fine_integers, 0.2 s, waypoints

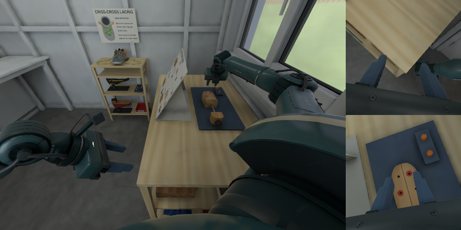R 520 -691 877, 41 -40 -82, -70 -71 -1, 36. L 357 -83 889, -6 -64 -77, -99 14 -3, 60. Base. Head -39 39. Camera 96 -54 1229, 60 -49 -63, -63 -78 0
51967,-69124,87708,25931,-10700,8104,3554,35658,-8329,88912,16716,-19447,6399,5993,0,0,0,-6790,6819

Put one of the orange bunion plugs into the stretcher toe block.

51115,-69705,87707,25801,-10911,8064,3554,35664,-8344,88900,16727,-19443,6394,5993,-269,-252,142,-6782,6816
